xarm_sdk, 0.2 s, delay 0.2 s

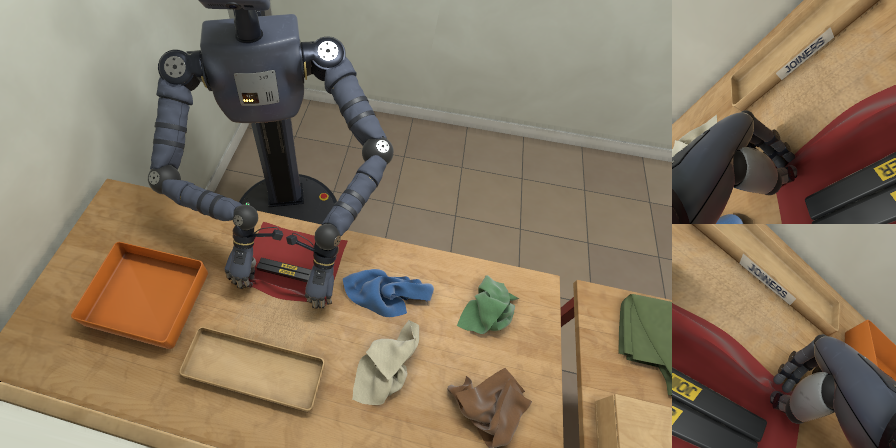R 612 -83 15, 1 0 -100, 93 -36 1, 7, tips 15 34 124, 21 57 126, 4 54 125, -13 51 121, -28 55 109. L 693 114 16, 1 -1 -100, -94 35 -1, 3, tips 15 -37 125, 21 -55 126, 4 -54 125, -12 -55 122, -28 -54 110. Base. Camera 1194 135 1219, -53 5 -85, 11 99 -1
right.set_servo_cartesian([611.7, -83.4, 15.3, 179.6, -0.3, 69.1])
right.set_gripper_position(59)
right.move_thumb(15.4, 34.1, 124.1)
right.move_index(20.9, 57.3, 125.5)
right.move_middle(4.2, 54.0, 125.3)
right.move_ring(-12.7, 50.5, 121.4)
right.move_little(-28.1, 55.4, 109.0)
left.set_servo_cartesian([692.6, 114.0, 15.5, -179.6, -0.3, -110.7])
left.set_gripper_position(23)
left.move_thumb(15.3, -36.6, 124.8)
left.move_index(20.7, -54.6, 125.8)
left.move_middle(3.9, -53.6, 125.4)
left.move_ring(-12.4, -54.6, 121.6)
left.move_little(-28.0, -53.7, 109.6)
base.move(0.0, 0.0, 0.0)

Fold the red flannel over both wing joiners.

right.set_servo_cartesian([609.1, -82.7, 10.2, 180.0, 0.0, 69.2])
right.set_gripper_position(0)
right.move_thumb(14.7, 40.5, 124.1)
right.move_index(20.9, 48.5, 124.7)
right.move_middle(4.2, 46.0, 125.4)
right.move_ring(-12.7, 46.5, 121.9)
right.move_little(-27.1, 48.9, 109.1)
left.set_servo_cartesian([689.9, 115.9, 10.6, -180.1, 0.1, -110.7])
left.set_gripper_position(0)
left.move_thumb(15.4, -46.3, 124.4)
left.move_index(20.9, -50.1, 125.4)
left.move_middle(3.8, -46.2, 125.7)
left.move_ring(-12.4, -46.5, 121.7)
left.move_little(-28.0, -48.7, 109.6)
